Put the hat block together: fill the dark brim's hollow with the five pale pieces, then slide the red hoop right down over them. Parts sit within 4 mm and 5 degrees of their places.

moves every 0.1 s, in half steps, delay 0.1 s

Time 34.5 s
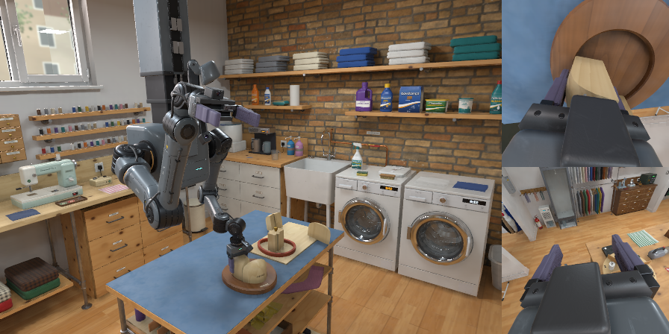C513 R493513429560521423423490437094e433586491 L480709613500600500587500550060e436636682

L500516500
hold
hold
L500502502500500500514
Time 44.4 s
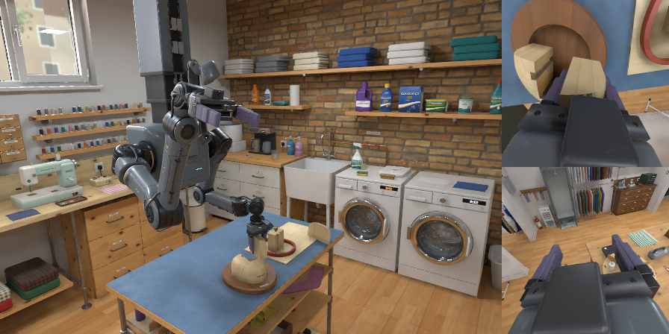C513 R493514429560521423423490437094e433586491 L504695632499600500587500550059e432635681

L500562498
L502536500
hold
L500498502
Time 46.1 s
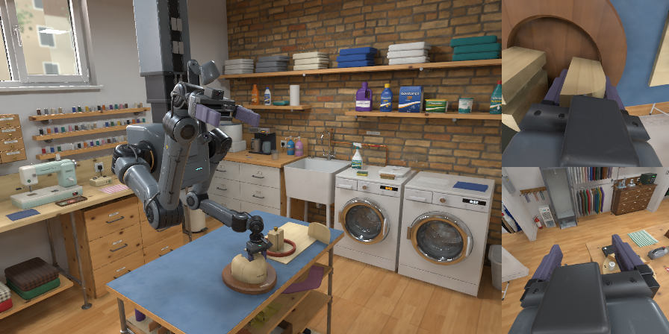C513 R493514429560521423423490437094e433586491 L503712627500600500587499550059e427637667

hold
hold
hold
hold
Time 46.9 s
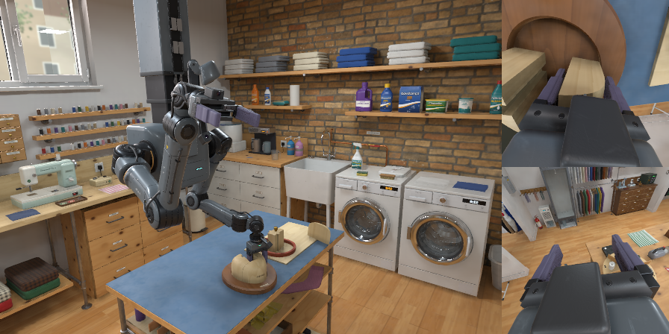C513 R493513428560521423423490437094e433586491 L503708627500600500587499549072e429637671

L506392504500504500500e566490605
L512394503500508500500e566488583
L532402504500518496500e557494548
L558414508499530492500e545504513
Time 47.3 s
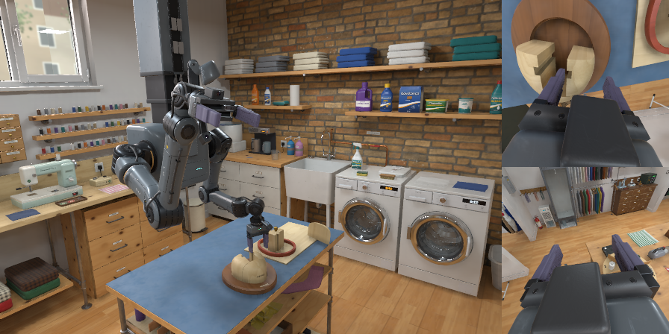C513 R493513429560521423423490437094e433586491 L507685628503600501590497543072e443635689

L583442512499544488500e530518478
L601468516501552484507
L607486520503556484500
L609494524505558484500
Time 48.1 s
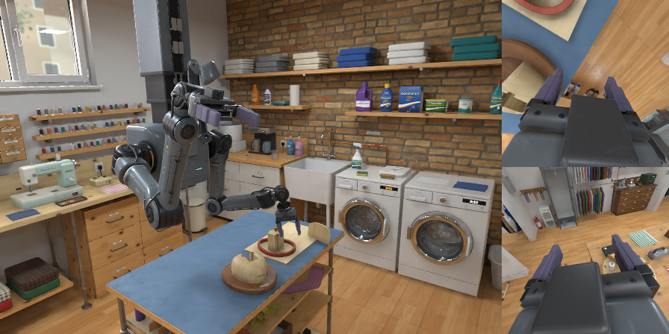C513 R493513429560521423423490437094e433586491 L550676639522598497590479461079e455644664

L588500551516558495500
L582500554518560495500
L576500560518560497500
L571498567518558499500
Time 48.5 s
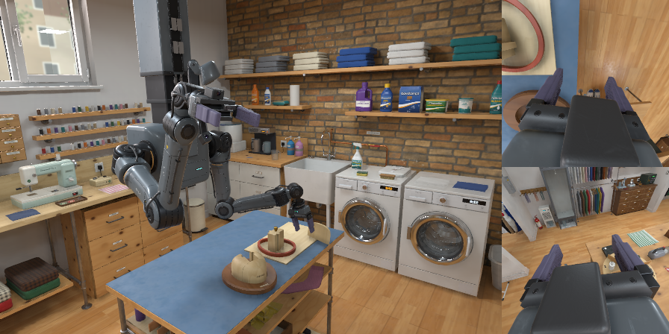C513 R493513429560521423423490437094e433586491 L568676650523597499562484423079e468645655

L569498571518558501500
L563500575518558503500
L556500580518558505500
L552498584516560505500
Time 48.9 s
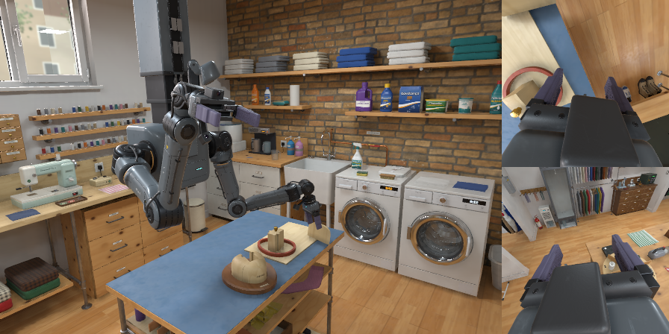C513 R494513429560521423423490437094e433586491 L582676667521598502523497403079e483642655

L546498588514560507500
L541500591511558511500
L537500597509558513500
L533498601507558515500
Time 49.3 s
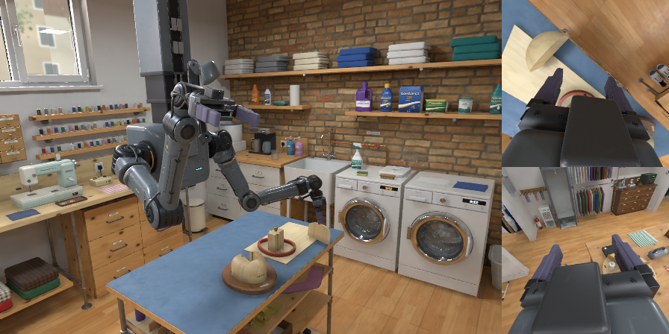C513 R494513429560521423423490437094e433586491 L592676687514599502477505403079e499635661

L527500600503558514500
L523500600501556514500
L519504592501550514500
L518506580499544512500
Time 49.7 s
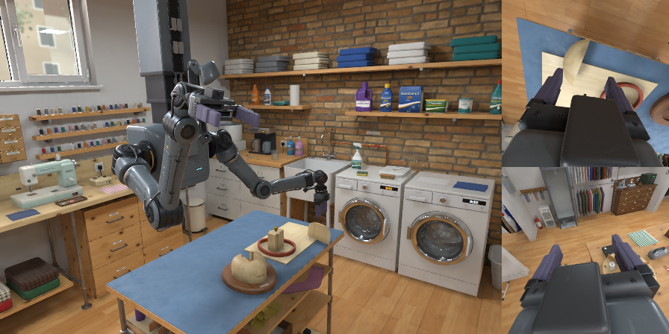C513 R494514429560521423423490437094e433586491 L598677708503600500438502421079e513622676

L509504547499526508500
L501500514500508502500
hold
hold
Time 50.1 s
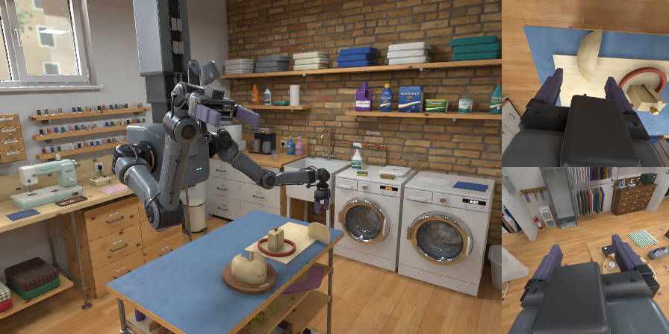C513 R493513428560521423423490437094e433586491 L599677714499600499429499430079e517616681

L502502502
R500510500e500510500 L502512500e500510502
R500528500e500528500 L500528498e500526500
R500542500e498542500 L498540500e500538500
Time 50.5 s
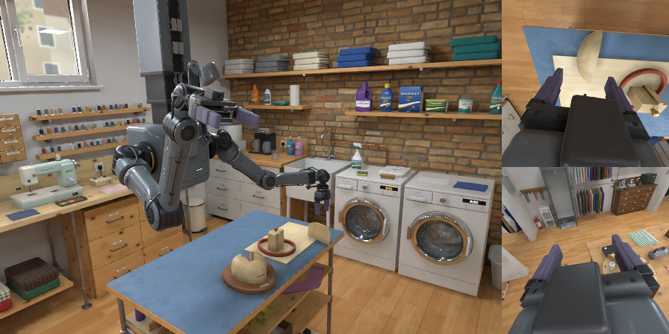C513 R494517429560521423423490437094e433589491 L599681714499600499429499429079e517619682

R500544500e498544500 L498546502e500540502
R500542500e500542500 L500542500e500540502
R500532500e502534500 L500532500e500540498
R500516500 Le500524498
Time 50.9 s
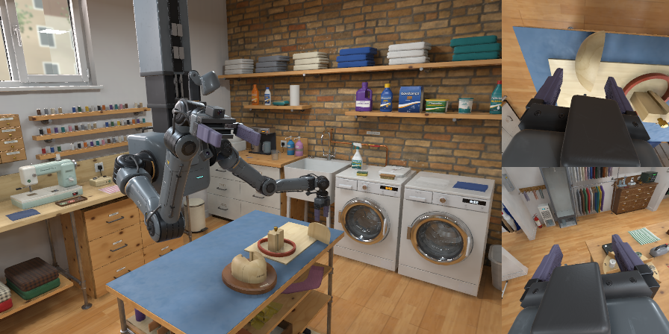C513 R493526429560521423423490437094e433598491 L599690714499600499429499429079e517628682

L502502500
hold
hold
hold
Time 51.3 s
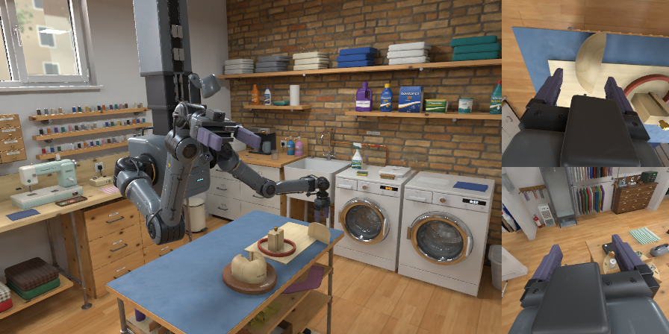C513 R494526429560521423423490437094e433598491 L599690714499600499429499429079e517628682

L504504494507500509500
L507508490515500515500
L506504494511500511500
hold
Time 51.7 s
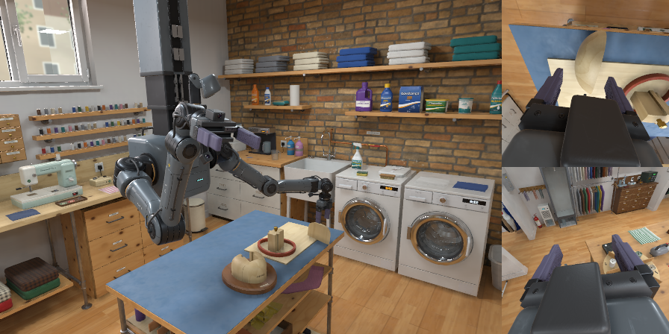C513 R494526428560521423423490437094e433598491 L600691713492600506429499429079e520625682

hold
hold
hold
hold
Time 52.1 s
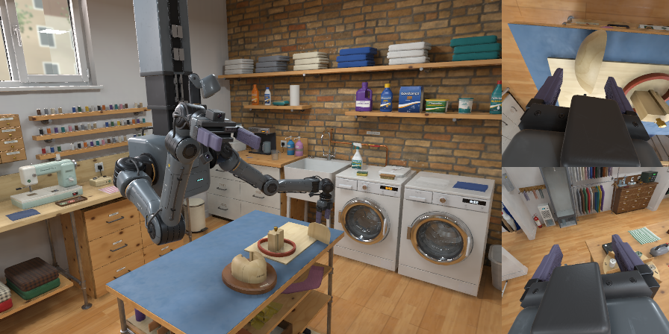C513 R493526429560521423423490437094e433598491 L600691713492599506429499429079e520625682

L496538504
L494576506
L492584503
L496574504502500500460
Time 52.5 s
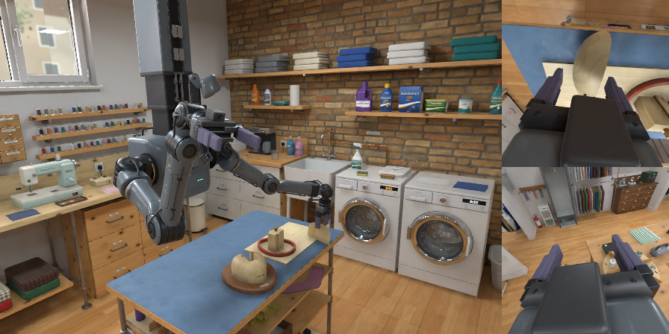C513 R493526429560521423423490437094e433599491 L599704714492599506429498429079e523622683

L498558506502500500460e539454491
L496536506502500498460e533466486
L496516504500500500460e513484487
L498504502500500500460e505498492
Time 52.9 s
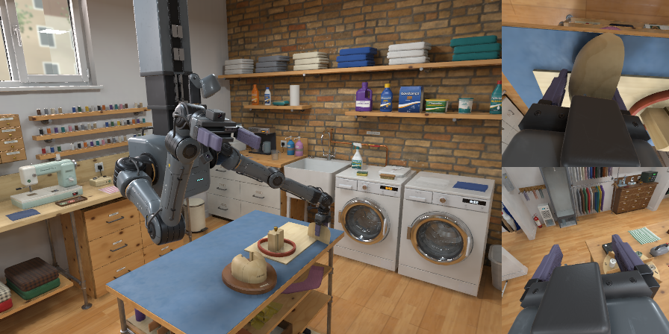C513 R493526429560521423423490437094e433598491 L598712715492599507430499429053e529614681

L500502500502500500460
L500502500502500500490
L500502500500500500490
L500502500500500500490
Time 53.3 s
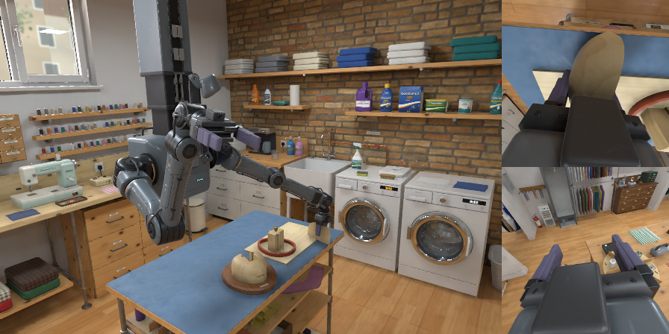C513 R493526429560521423423490437094e433599491 L598712715491599507430499429052e529614681

hold
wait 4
R500496500 L500498500
R500484500e500484500 L500488500e498490502
R500468502e500468500 L500470500e496476502
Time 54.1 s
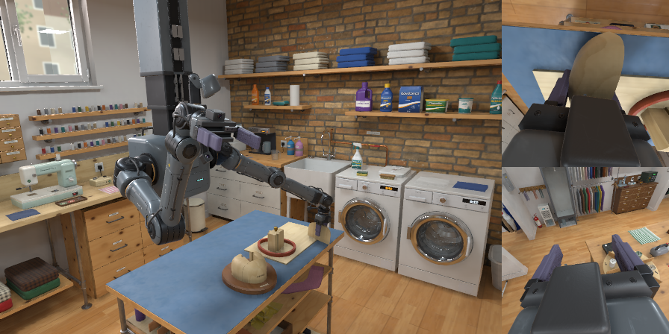C513 R493525429560521423423490437094e434597491 L598712715491599507429499429052e529613681

R500456500e500456500 L502452500e492472499
R500450500e502450498 L502442500e470504496
R500454500e502454498 L500450500e474502496
R500464500e500464500 L496464500e492474499
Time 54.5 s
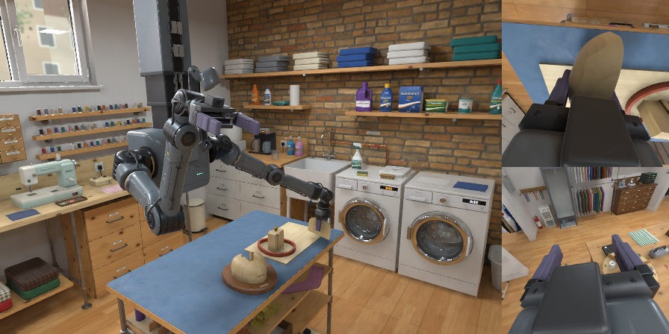C513 R493515429560521423423490437094e434587490 L598702715492599507429499429052e525611680

R502464500e500464502 L502462500e500462500
R502464500e500464500 L504460502e502458500
R500466500e498466500 L500462500e500462500
R500464500e498464500 L500462500e500462500
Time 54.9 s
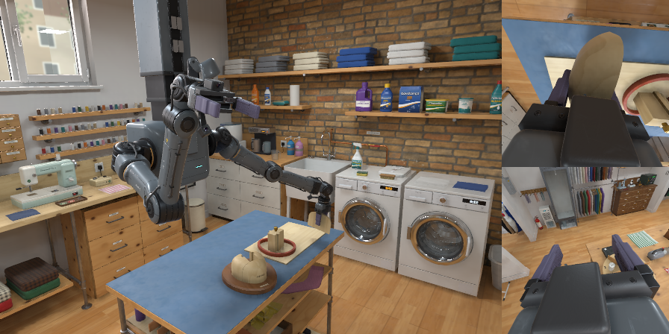C513 R494507429560521423423490437094e434579490 L598694715492599507429499429052e525602680

R500466500e500466502 L500466500e514442501
R500478500e496476502 L502474500e530416504
Le522446504
R500500500
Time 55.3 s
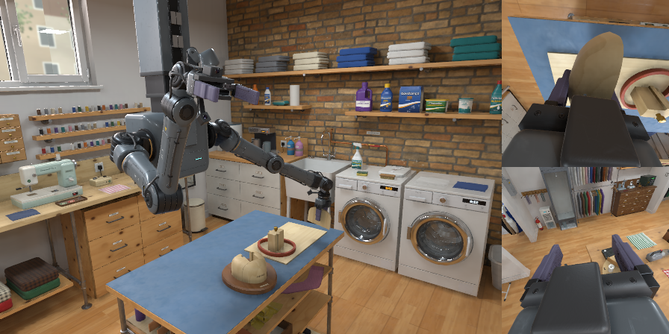C513 R494501429560521423423490437094e433574491 L598687715492599507430499429052e529589681

hold
hold
hold
L502488496
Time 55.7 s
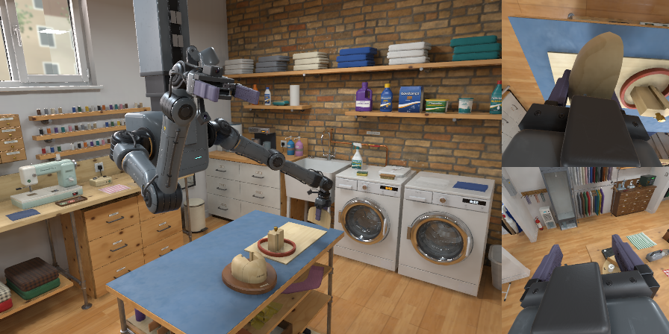C513 R494501429560521423423490437094e433573491 L598688715491599507429499429052e529590681

L496478496500498498500
L486476495500496498500
L486476497500496498500
L494472496
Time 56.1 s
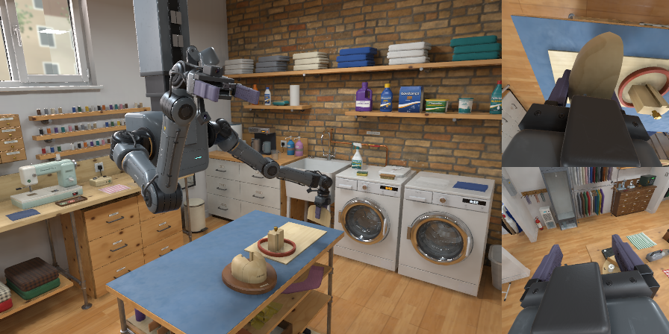C513 R493501429560521423423490437094e433573491 L596684714492599507431500428052e518604679

L494472494500498498500
L487474489500494498500
L468476476502488494500
L449476462503484490500
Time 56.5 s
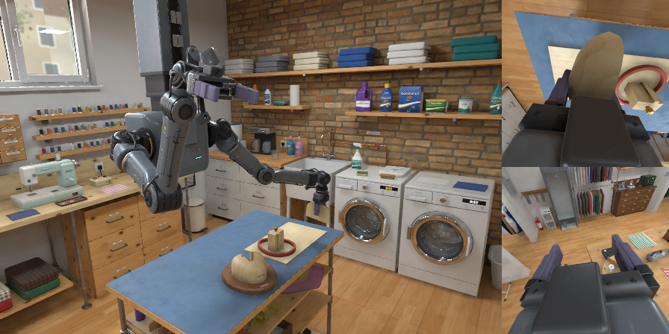C513 R494501429560521423423490437094e433573491 L594678712494600508434502425052e510613676

L431486451503480488500
L422492444503474486500
L414498439501472486500
L413500435501470488500
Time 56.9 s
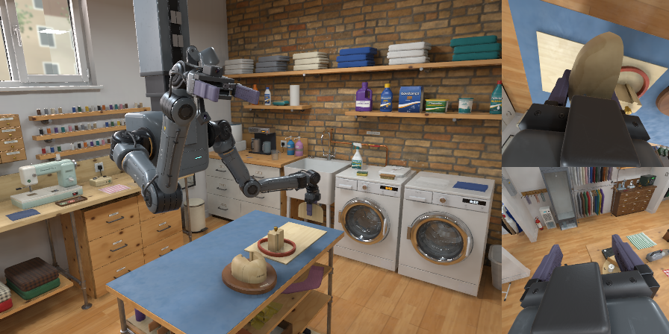C513 R494501429560521423423490437094e433573491 L578675701504599510448510415052e486627668

L415500435499470490500
L415500435497472490500
L413500435497472492500
L413502435496472494500
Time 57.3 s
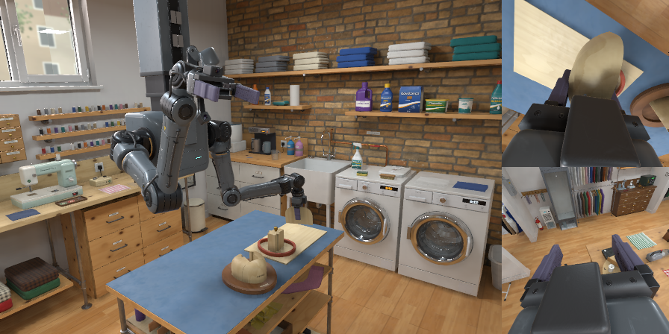C513 R494501429560521423423490437094e433573491 L558675687510599510469513406052e462632662

L415500435494472496500
L413500435492472497500e410488503
L411502433492472501500e413482514
L411502433492472503500
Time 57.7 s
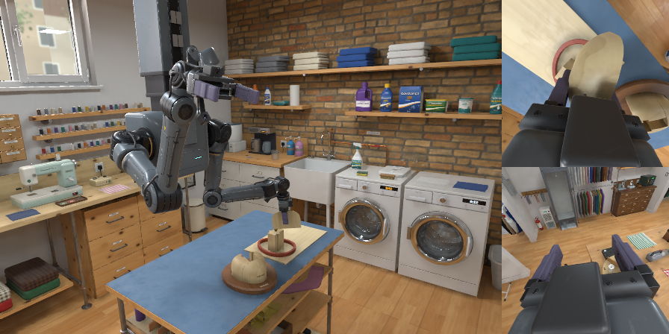C513 R494501429560521423423490437094e433573491 L538674673511599508490509401052e441630663

L411500435492470503500
L411500435494470504500
L411502433494472506500
L411502435494472506500
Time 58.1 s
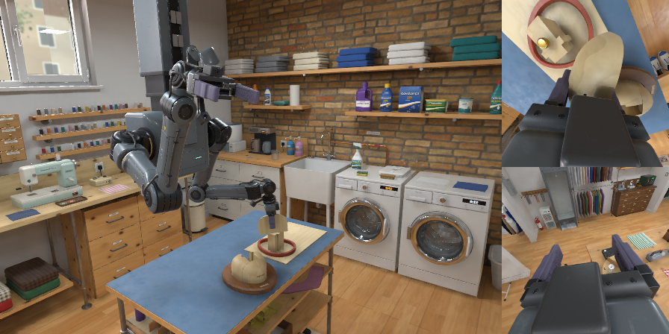C513 R493501429560521423423490437094e433573491 L518675659507600505513505401052e425622671

L411500433494472506500
L411500435496472506500
L413510435498472506500
L416522440498474504500
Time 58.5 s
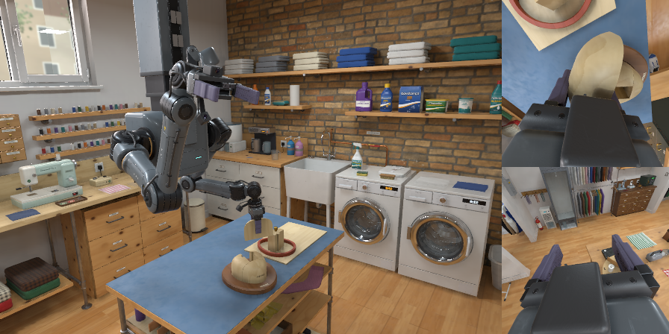C513 R493501429560521423423490437094e433573491 L498675645502600503534502406052e420613688

L429540451498478504500
L447560462498484504500
L466572473498490502500
L481574487500494500500
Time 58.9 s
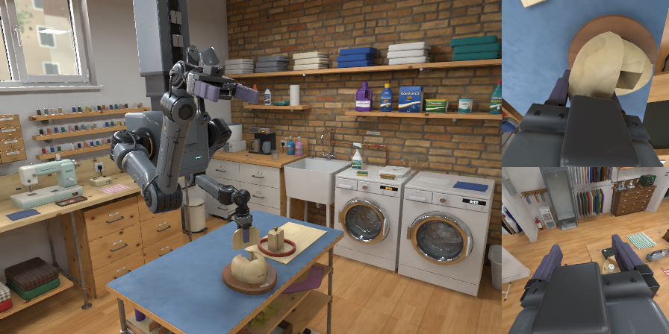C513 R494501429560521423423490437094e433573491 L484685636499600502548502412052e419612690

L492572495500498500500
L500570500
L498550498
hold
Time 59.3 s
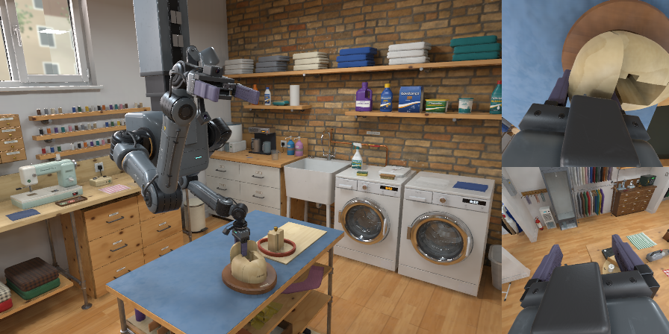C513 R494501429560521423423490437094e433573491 L482701634499600502549502413052e412613675

L502500504
hold
hold
L504508494
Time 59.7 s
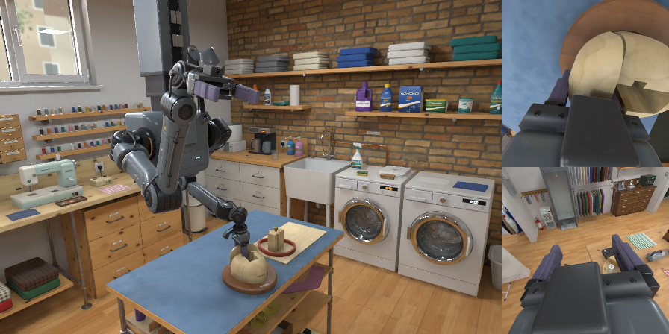C513 R494501429560521423423490437094e433573491 L482702635499600502549502413052e412613675

L509520487
L509526485
L505522490
L500518496
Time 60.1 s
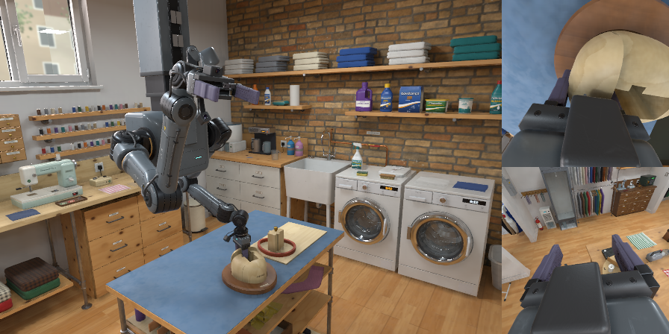C513 R494501429560521423423490437094e433573491 L484707632499600502549502413052e414616672

L498518500e504504496
L500514500
hold
hold
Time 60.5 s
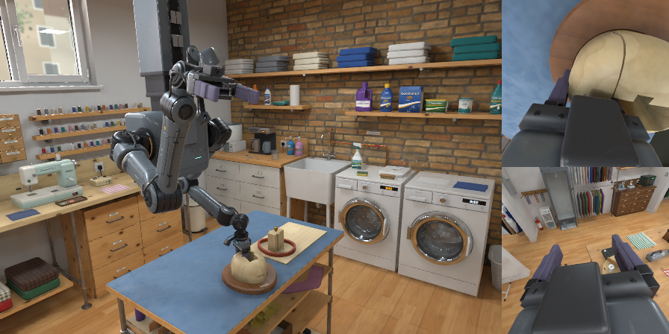C513 R493501429560521423423490437094e433573491 L484710632499600502549503413052e415617672

L502502502500502500516
L504502502
L504502504
hold
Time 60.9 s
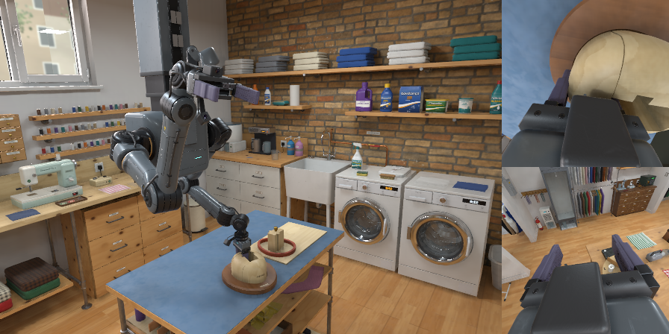C513 R493501429560521423423490437094e433573491 L484710632499600503549503413052e415617672

hold
hold
hold
hold
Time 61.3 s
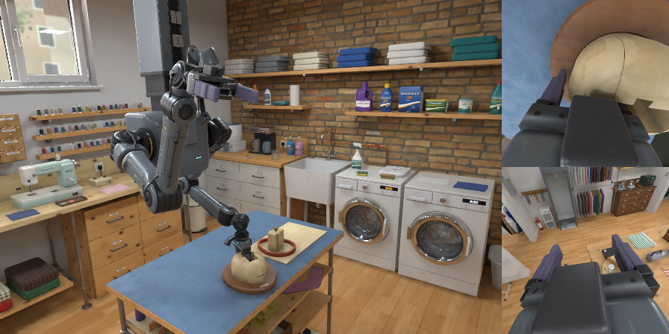C513 R494501429560521423423490437094e433573491 L484710632499600502548503413068e415617672

hold
L500454500
L502410502
L507396513500496500500
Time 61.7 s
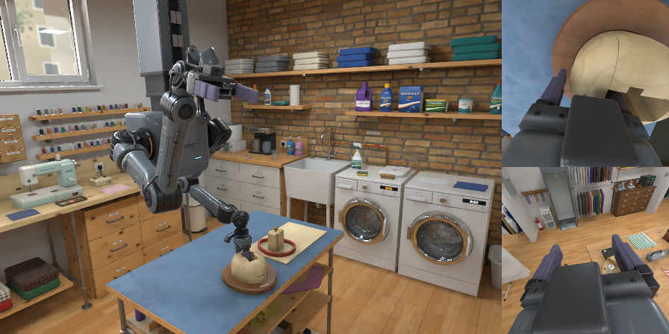C513 R493501429560521423423490437094e433573491 L484701633499600502548502413068e416615679

L515402519500492500500
L528412534500484500500
L542426551500474500500
L553448566500468500500
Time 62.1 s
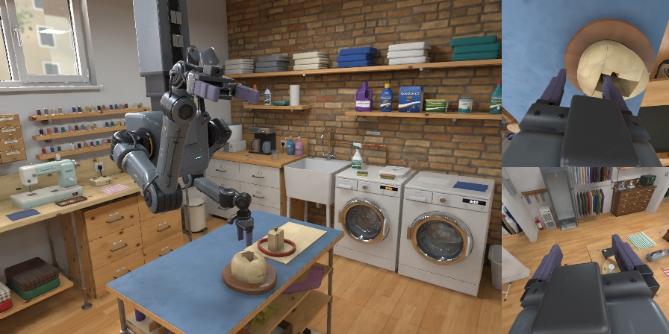C513 R494501429560521423423490437094e433573491 L491681640500600502559502419068e419613687

L561468575500464500500
L562484581500462500500
L564496585502460500481
L564502585502460500500
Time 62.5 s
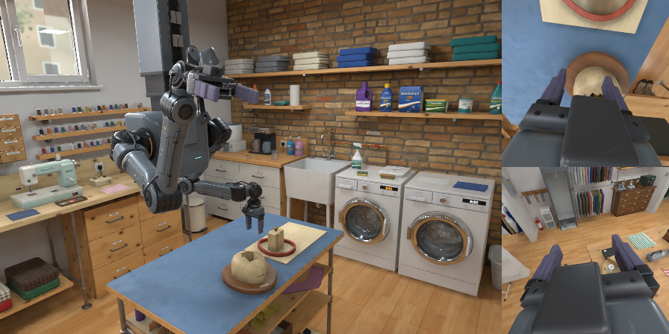C513 R493501429560521423423490437094e433573491 L504677657499600501579501439068e419619671

L566502585502462498500
L566502583500462498500
L566504583500462500500
L562508579502462500500
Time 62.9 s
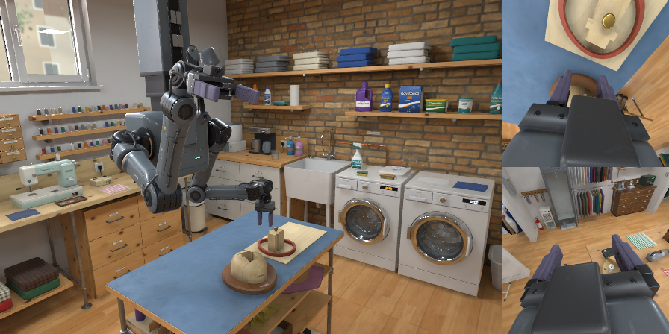C513 R494501429560521423423490437094e433573491 L519677674499600500593501464049e434627665

L557516574502466498500
L544532559500472498500
L533542543500480500500
L518528523502488500500
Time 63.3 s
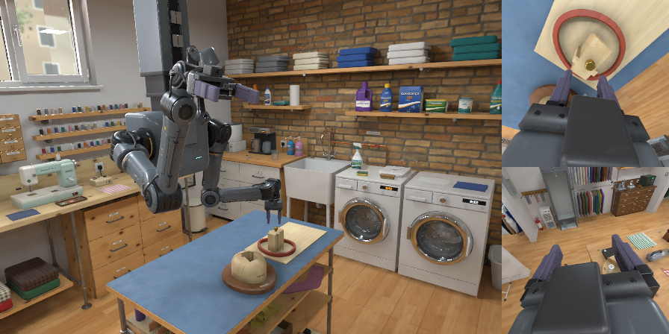C513 R494501429560521423423490437094e433573491 L529683688500600500599500485049e448631661

hold
hold
hold
hold
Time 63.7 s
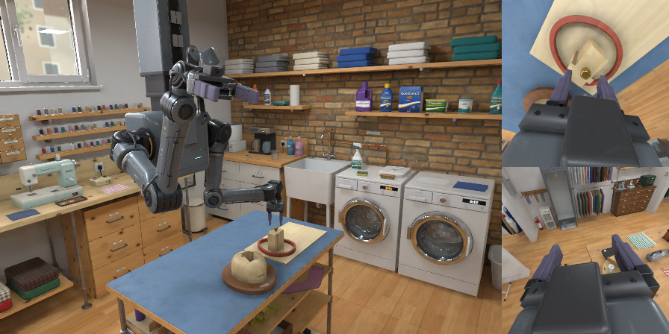C513 R494501429560521423423490437094e433573491 L530684689500600501599500487049e449631661

L500502500
L500512500
L500528500
L500538498500500500460
L500538498500500500460
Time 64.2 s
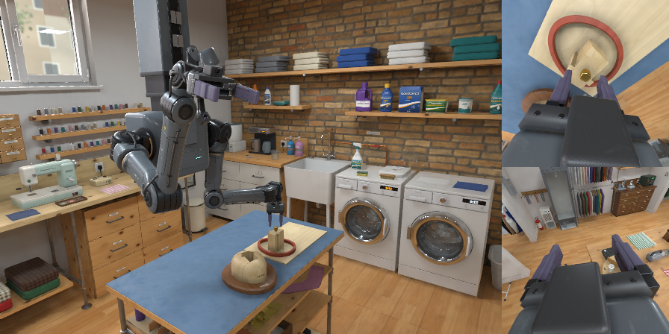C513 R494501429560521423423490437094e433573491 L530688689500600501599500487049e451632656

L500526500500500500460
L500512500
L500502500500500500460
L500500500500500500469
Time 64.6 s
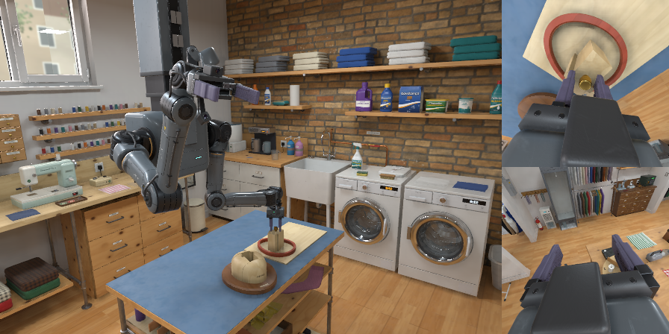C513 R494501429560521423423490437094e433573491 L530693688500600500599500487023e452632653

hold
hold
hold
L500462502
L500426500500502500500
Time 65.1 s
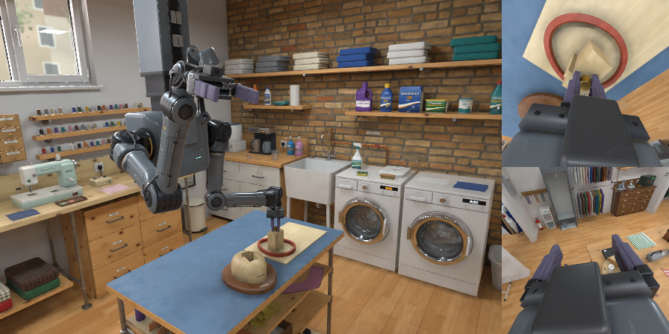C513 R494501429560521423423490437094e433573491 L530693688499600500599501487021e451632655

L496414496500506500500
L493414483500512500500
L484418467500524500500
L477426456500536500500
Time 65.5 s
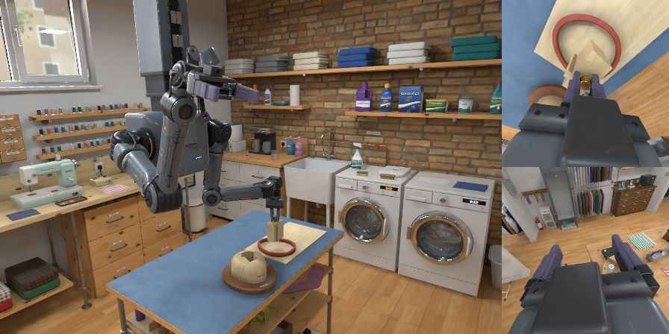C513 R494501429560521423423490437094e433573491 L529674686500600501598500480021e444629670

L470442442500546500500
L467458429498554500500
L463476425498558500500e461486509
L463488425500558500500
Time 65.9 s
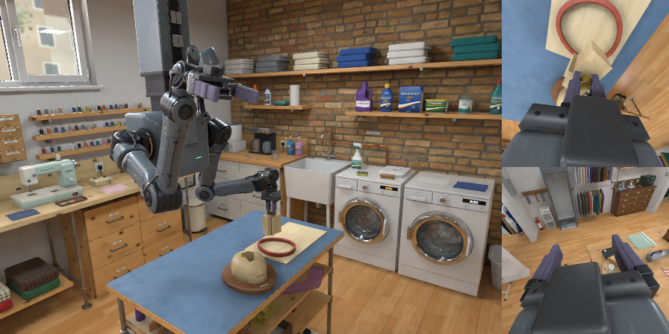C513 R494501429560521423423490437094e433573491 L522663672500600501584500446021e435626675

L463494427500558500500
L463496425498558500500
L463498425498558500500
L463498425500558502500
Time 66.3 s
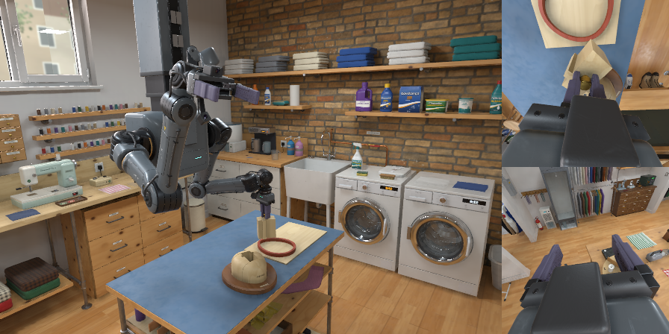C513 R494501429560521423423490437094e433573491 L513662656501600501552500415021e428622678

L465498425500558500500
L465498425500558500500
L463500425500558500500
L465500427498558500500
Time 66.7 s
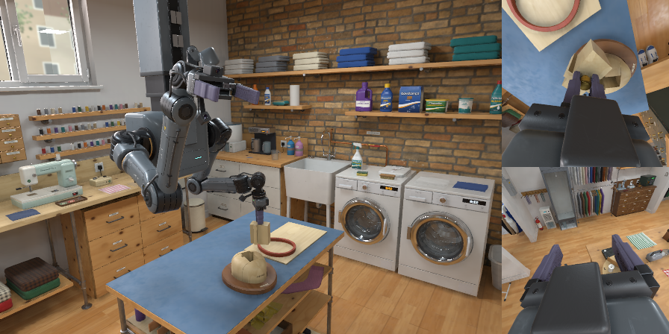C513 R493501429560521423423490437094e433573491 L505662640501600501510501401021e429619685

L463500427498558502500
L465502425500558502500
L467508427500554500500
L471512438500548500500
